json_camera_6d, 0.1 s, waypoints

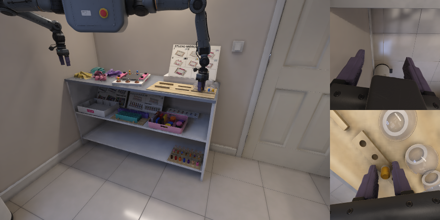R 278 -162 1223, -1 90 43, 75 -28 60, 29. L -853 -395 1358, -1 90 44, 86 24 -46, 76. Base. Camera 1239, 1 -90 -44
{"right": {"position": [0.278, -0.162, 1.223], "rotation": [-0.662, -0.333, 0.671, 0.749, -0.279, 0.601], "gripper": 0.029}, "left": {"position": [-0.853, -0.395, 1.358], "rotation": [0.517, -0.369, 0.772, 0.856, 0.236, -0.460], "gripper": 0.076}, "base": [0.000, 0.000, 0.000]}

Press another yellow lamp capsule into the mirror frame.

{"right": {"position": [0.278, -0.162, 1.223], "rotation": [-0.658, -0.331, 0.677, 0.753, -0.278, 0.597], "gripper": 0.000}, "left": {"position": [-0.853, -0.395, 1.358], "rotation": [0.517, -0.373, 0.771, 0.856, 0.235, -0.460], "gripper": 0.076}, "base": [0.000, 0.000, 0.000]}
